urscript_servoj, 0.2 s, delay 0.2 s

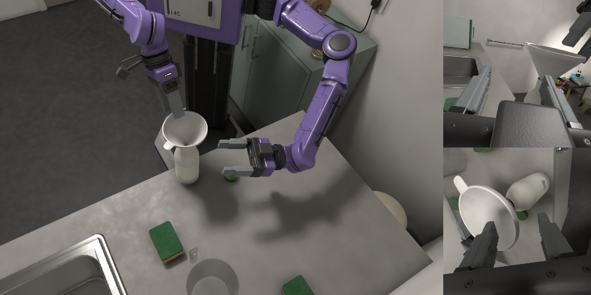R joints 127 10 68 79 103 65 87, 564 88 259, 33 36 -87, -58 -65 -49, 56. L joints 97 59 60 75 56 -72 -102, 634 250 209, 39 -90 17, -92 -40 1, 70. Torso joints 787. Camera 1096 318 978, -53 -9 -84, -26 96 6
servoj([2.2107, 0.1692, 1.1807, 1.3860, 1.8023, 1.1414, 1.5179]) # right
rq_move(103) # right
servoj([1.6877, 1.0266, 1.0446, 1.3101, 0.9830, -1.2605, -1.7847]) # left
rq_move(66) # left
set_torso([0.787])

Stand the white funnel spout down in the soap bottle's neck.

servoj([2.3586, 0.3532, 1.1842, 1.6041, 1.8333, 1.1955, 1.5220]) # right
servoj([1.6878, 1.0258, 1.0446, 1.3088, 0.9831, -1.2601, -1.7841]) # left
